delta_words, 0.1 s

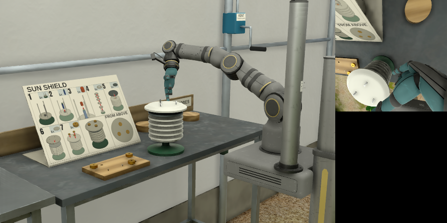R 2 296 1705, -1 22 -98, 0 98 22, 60, tips 13 -10 103, 13 89 104, 5 36 64. Base. Camera 1355, 0 22 98, 100 0 0

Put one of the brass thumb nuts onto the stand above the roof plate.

R left 1 up 4 near 1 tipaway 2 close 12t500510499i500492501m500501498 B500500500
